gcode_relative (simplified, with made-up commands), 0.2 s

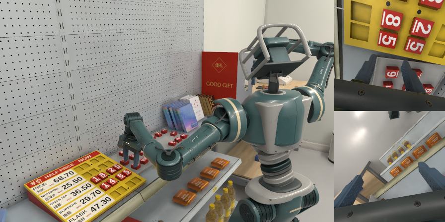R 346 -231 1262, 0 0 -100, 0 100 0, 110. L 256 570 998, 14 8 -99, 85 51 16, 50. Base. Camera -777 798 1561, 89 -35 -30, -38 -92 -4

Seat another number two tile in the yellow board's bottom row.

T2 G91 G1 X42.7 Y-35.3 Z5.4 A-0.8 B1.0 C0.5 S49.7
